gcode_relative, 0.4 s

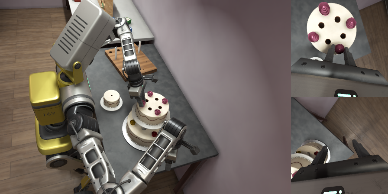R 358 -403 269, 12 -8 -99, -58 -82 -1, 80. L 348 -97 271, 28 -20 -94, -59 -80 0, 29. Base. Camera 24 -689 1062, 33 58 -74, 93 -35 14

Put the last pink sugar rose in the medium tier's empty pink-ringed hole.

T2 G91 G1 X0.1 Y-1.0 Z-8.4 A0.0 B0.0 C0.0 S27.2
